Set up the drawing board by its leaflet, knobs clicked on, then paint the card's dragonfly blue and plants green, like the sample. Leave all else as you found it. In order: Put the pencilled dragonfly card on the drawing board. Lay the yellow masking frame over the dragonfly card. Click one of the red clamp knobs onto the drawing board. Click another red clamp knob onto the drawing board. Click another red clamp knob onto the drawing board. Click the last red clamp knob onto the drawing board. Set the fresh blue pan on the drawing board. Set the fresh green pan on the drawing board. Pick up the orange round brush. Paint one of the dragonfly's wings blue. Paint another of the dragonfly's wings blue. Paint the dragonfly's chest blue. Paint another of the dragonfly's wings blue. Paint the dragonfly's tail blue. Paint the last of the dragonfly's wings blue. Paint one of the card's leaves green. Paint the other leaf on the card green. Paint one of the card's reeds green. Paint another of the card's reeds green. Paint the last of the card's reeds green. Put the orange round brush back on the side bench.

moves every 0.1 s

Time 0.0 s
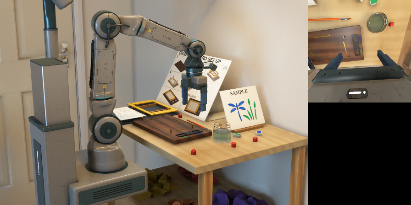C515 R538626703499600500552500415110e457541682

hold
B497500499
B488500497
B476500494
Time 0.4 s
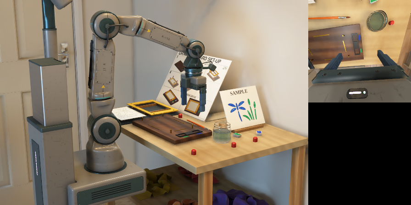C515 R536626701499600499552500415110e455541681

B463500490
B453501487
B444501484
B437501483
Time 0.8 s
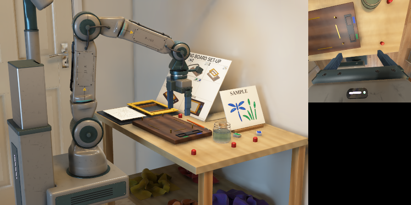C515 R522626689499600500549500413110e440541671

B432501483
B430501482
B431501482
B434501483
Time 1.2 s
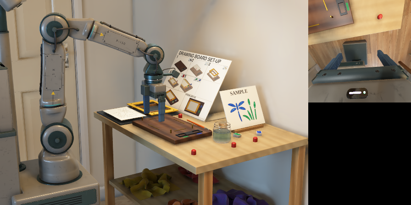C515 R496626669499600500544500410110e416541657

B439501483
B446501485
B455501488
B466500492
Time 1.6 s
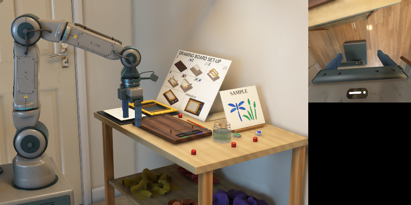C515 R479626657500600500541500409110e396541646

B478500496
hold
hold
hold
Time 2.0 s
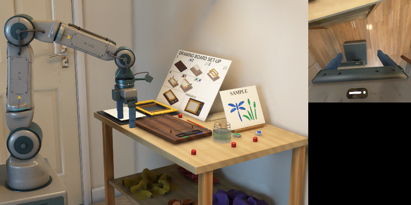C515 R474626654499600500540500408110e391541644

hold
hold
hold
R500503516503503498460
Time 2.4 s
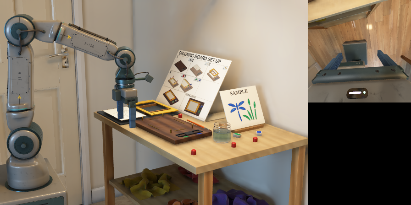C515 R474626654500600500540500408110e391541644

R499507533507507495460
R498510550511511492460
R497512560514514491460
R496513566516515490460
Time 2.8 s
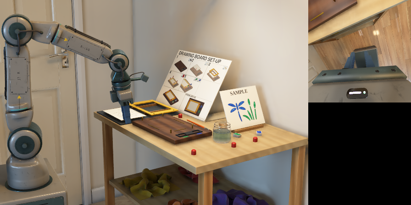C515 R474630675512598515525511404019e388541644

R495514567517515490482
R494513566519515490500
R493512566520515490500
R491512565521515490500
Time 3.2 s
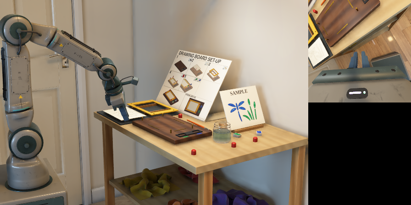C515 R471636702530589534508533406012e386541645

R489512561520515490500
R492509544516511493500
R495505526510506496500
R497502516507504498500
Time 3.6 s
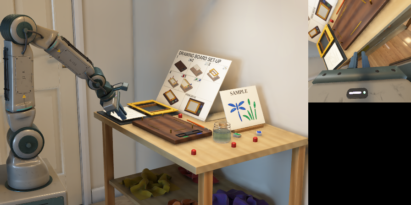C515 R469639717543579544499550413012e388541647

R496502515506503498500
R496502515505503498500
R497503513505503498500
R497502513505504498500
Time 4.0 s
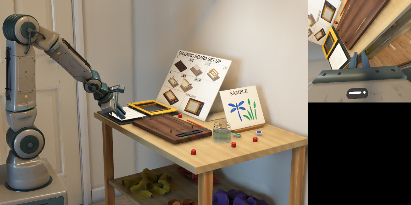C515 R467640724547574548496557418012e390541648

R496503513505504498500
R497502514506503497500
R493505527512506495500
R486509545520510493500e517505533
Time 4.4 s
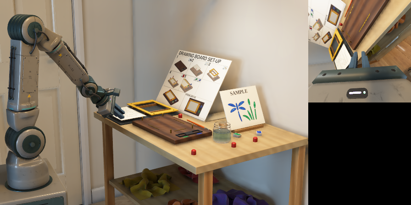C515 R465642732555565553493567426012e393541651

R480512556525513492500e519510553
R476512563530516490500e518517573
R471514565533517489500
R471514556531515490500
